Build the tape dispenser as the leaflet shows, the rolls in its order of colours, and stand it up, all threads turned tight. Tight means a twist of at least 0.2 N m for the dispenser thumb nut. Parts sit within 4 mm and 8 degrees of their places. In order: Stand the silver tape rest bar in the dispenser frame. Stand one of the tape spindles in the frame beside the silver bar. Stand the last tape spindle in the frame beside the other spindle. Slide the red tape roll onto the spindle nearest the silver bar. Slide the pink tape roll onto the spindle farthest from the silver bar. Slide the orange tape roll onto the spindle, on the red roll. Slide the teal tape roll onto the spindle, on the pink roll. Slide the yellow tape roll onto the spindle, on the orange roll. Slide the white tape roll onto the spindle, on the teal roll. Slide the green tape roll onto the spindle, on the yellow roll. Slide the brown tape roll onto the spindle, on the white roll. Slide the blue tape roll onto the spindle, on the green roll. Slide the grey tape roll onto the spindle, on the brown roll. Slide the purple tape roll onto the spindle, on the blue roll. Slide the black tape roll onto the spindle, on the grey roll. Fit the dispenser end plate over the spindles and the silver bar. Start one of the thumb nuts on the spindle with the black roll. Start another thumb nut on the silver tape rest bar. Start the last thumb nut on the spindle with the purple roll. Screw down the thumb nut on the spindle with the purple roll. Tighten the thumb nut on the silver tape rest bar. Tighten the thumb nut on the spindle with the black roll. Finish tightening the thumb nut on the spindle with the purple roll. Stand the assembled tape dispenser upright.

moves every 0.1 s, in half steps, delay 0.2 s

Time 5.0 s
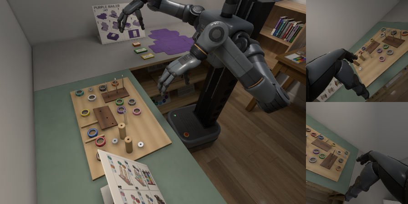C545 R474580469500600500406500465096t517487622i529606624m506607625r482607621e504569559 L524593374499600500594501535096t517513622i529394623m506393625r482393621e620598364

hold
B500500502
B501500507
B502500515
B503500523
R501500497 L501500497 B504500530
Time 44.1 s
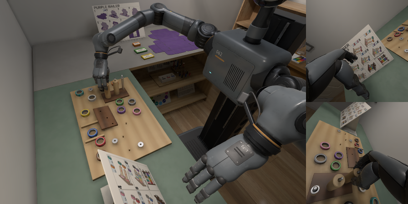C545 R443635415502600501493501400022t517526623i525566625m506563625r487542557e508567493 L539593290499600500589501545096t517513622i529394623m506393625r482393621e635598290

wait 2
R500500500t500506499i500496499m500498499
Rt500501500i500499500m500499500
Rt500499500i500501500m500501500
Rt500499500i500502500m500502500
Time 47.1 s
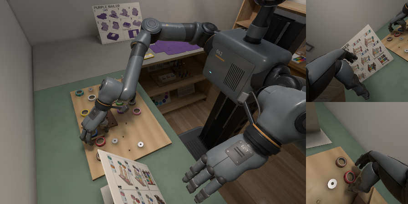C545 R449645344499600500431500428062t516507624i527586625m506586625r487540566e499571443 L539593290499600500589501545096t517513622i529394623m506393625r482393621e635598290

R501504502t500504500i500499500m500497500
R501524502t500506500i500497500m500495500
R501544502m500495500
R500544500t500505500i500496500m500495500
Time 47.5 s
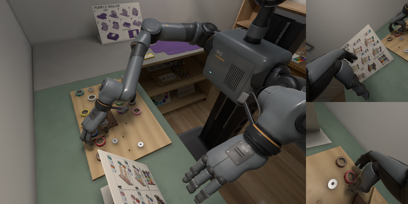C545 R449646344499600500430500428060t516509624i527585625m506584625r487540566e499572443 L539593290499600500589501545096t517513622i529394623m506393625r482393621e635598290

R499530498t500504500i500496500m500495500
R500516500t500504500i500496500m500495500
Rt500504500i500495500m500495500
Rt500504500i500495500m500495500
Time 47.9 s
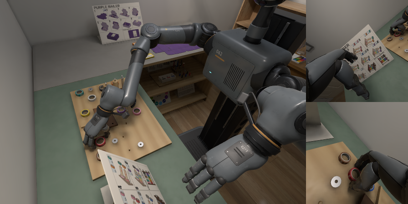C545 R449654344500600501431500428048t516515624i527581625m506578625r487540566e499576442 L539594290499600500589501545096t517513622i529394623m506393625r482393621e635598290

Rt500504500i499494500m500494500
Rt500504500i499494500m500494500
R501496502t500499500i499493500m500500499
R501474502t501503499i500498499m500498499
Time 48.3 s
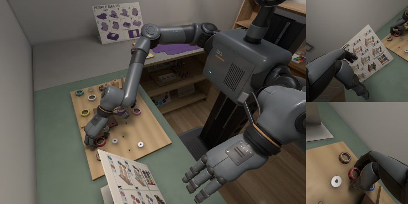C545 R449654344499600500431500428039t517518624i526575625m506573625r487540566e499577442 L539594290499600500589501545096t517513622i529394623m506393625r482393621e635598290

R502450508500502500500t501509499i500497499m500496499r500501498
R503440543500514500500t501511498m500496499r500500497e496454546
R505440582500526500500m500496499e497446580
R505442605499532498500t500510498i500495499m500495498r500500497e502450595
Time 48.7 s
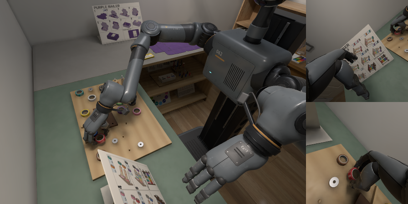C545 R450647346499600500429500430038t517518624i526573625m506572625r487540565e498574444 L539594290499600500589501545096t517513622i529394623m506393625r482393621e635598290

R505448614499536498500t500511499i500494499m500494498r500500497
R506454615502536499500t501512498m500493498r500500497
R507456613502536499500t501513498i500494499r500500497
R507458613501536497500
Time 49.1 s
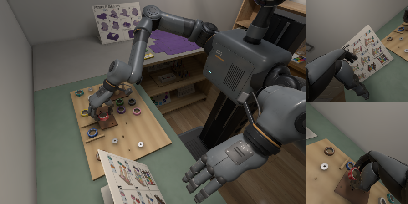C545 R451635369499600499414499449037t516518623i526573625m506571624r487540562e499564463 L539593290499600500589501545096t517513622i529394623m506393625r482393621e635598290

R506460615501536497500r500501497e535470581
R505464618502536499500
R506468620502536499500
R507474617502536499500r500501499
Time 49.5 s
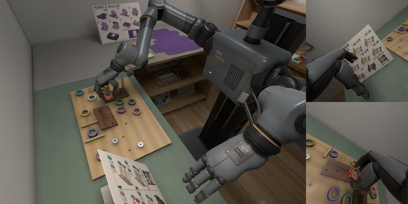C545 R452626394499600499403499474037t516519623i526573625m506571624r487541558e505557483 L539594290499600500589501545096t517513622i529394623m506393625r482393621e635598290

R507482613501534497500
R505494591501526497500
R503502565504520498500
R500508536
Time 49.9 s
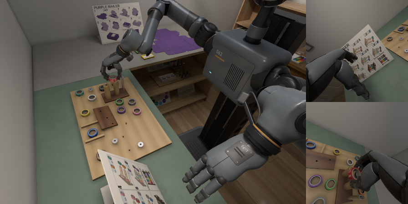C545 R453621418499600499400499500037t516519623i526573625m506571624r487542557e516556500 L539593290499600500589501545096t517513622i529394623m506393625r482393621e635598290

R501512511
hold
R500502500
hold
